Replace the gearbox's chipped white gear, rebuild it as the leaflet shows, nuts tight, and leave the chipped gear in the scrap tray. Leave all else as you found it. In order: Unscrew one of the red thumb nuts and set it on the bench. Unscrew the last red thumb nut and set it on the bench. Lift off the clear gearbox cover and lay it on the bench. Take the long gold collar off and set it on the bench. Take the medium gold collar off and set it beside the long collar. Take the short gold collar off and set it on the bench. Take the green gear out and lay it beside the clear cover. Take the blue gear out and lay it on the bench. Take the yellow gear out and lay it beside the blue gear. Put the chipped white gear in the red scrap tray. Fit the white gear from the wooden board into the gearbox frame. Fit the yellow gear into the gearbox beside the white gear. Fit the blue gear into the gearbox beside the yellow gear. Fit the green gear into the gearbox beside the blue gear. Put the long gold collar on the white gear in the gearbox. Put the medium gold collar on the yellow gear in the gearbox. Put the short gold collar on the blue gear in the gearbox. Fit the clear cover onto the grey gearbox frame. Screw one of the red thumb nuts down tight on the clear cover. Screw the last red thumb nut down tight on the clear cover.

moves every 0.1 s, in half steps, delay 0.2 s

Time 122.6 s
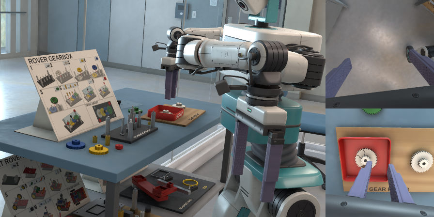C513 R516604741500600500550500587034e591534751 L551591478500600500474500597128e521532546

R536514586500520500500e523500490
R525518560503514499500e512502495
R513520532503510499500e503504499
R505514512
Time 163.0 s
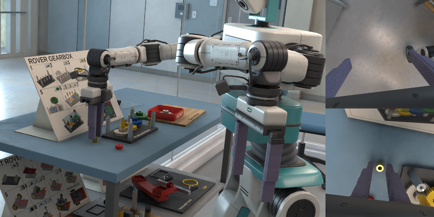C513 R451621632500600500541500591028e491553695 L551591478500600500474500597128e521532546

hold
R500500500500500500472
hold
hold
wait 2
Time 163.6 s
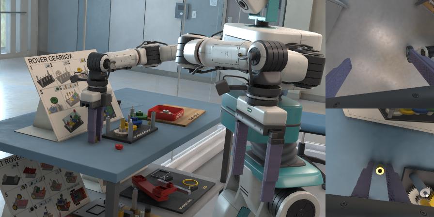C513 R451623632500600500541500591028e491554695 L551591478500600500474500597128e521532546

hold
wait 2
R500484500
R500462500
R502432501
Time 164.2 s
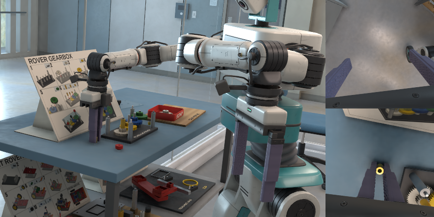C513 R451623632500600500541500591015e491554695 L551591478500600500474500597128e521532546

R506410505
R516406517
R531414532
R548436550
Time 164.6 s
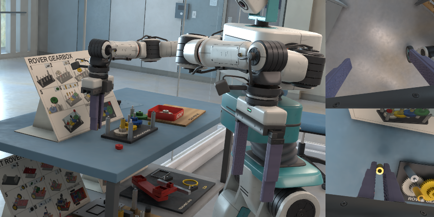C513 R451609633499600500541500591015e491548697 L551591478500600500474500597128e521532546

R562460564
R570480570
R573496572
R567514566
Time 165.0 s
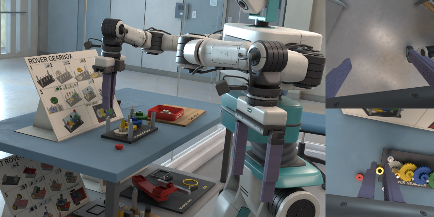C513 R461595643499600500541501591015e494543709 L551591478500600500474500597128e521532546

R556528556
R533532535
R513530514
R504518502
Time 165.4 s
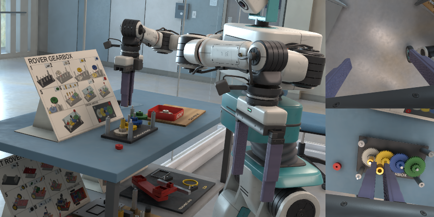C513 R475596657499600500541500591015e504544725 L551591478500600500474500597128e521531546

R502506501
hold
hold
R498510499
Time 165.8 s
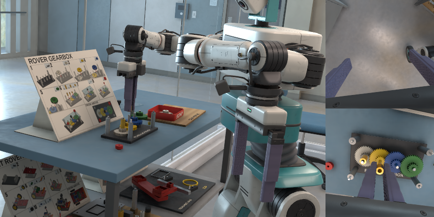C513 R477601659500600500541500591015e506545727 L551591478500600500474500597128e521531546

R498518499
R500520500
R502516501
R500510500
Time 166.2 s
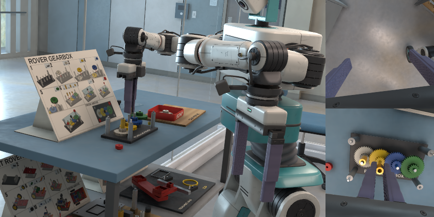C513 R477603659500600500541500591015e506546727 L551591478500600500474500597128e521532546

hold
hold
hold
R500512500
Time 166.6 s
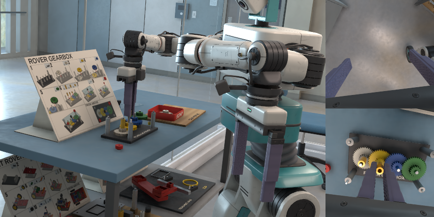C513 R477605659500600500541500591015e506547728 L551591478500600500474500597128e521532546

R500526500
R500530500
R500524500500500500513
R500514500
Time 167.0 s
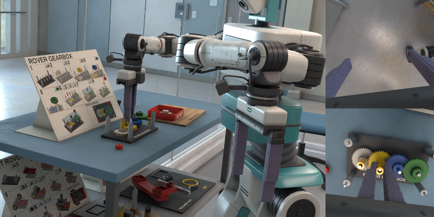C513 R477609659500600500541500591015e507548728 L551591478500600500474500597128e521532546

hold
hold
hold
hold
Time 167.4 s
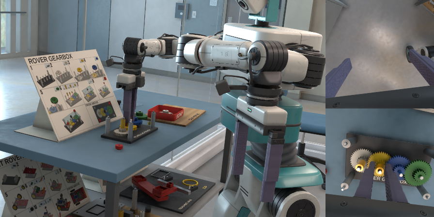C513 R477611659500600500541500591028e507549728 L551591478500600500474500597128e521531546

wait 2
R500490500
R500476500
R500458500e496478500
R501440503
